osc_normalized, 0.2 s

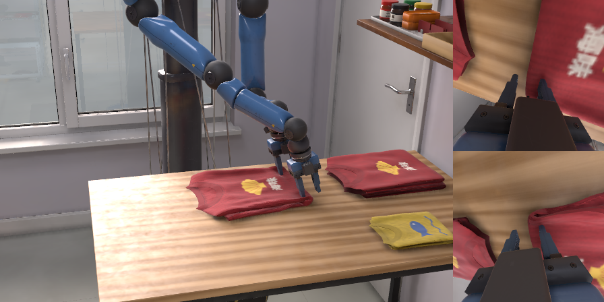R 631 151 33, 10 24 -96, -15 -95 -26, 44. L 449 174 32, 7 21 -97, -15 -96 -22, 44. Base. Camera 2157 -888 944, -83 40 -39, 43 90 1

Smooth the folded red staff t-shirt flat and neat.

[0.000, 0.000, 0.000, 0.000, 0.000, 0.000, 0.07, 0.000, 0.000, 0.000, 0.000, 0.000, 0.000, 0.07, 0.000, 0.000, 0.000]
